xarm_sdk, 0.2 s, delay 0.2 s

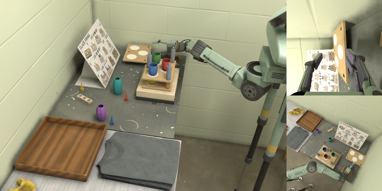R 799 -598 90, 94 -21 -26, -25 6 -97, 69. Base. Camera 550 1412 1158, 13 -80 -59, -98 -18 3
arm.set_servo_cartesian([799.0, -597.8, 89.8, -105.0, 0.1, -102.3])
arm.set_gripper_position(487)
base.move(0.0, 0.0, 0.0)

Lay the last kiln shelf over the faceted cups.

arm.set_servo_cartesian([810.4, -599.5, 51.3, -105.0, 0.1, -102.3])
arm.set_gripper_position(195)
base.move(0.2, 0.0, 0.0)
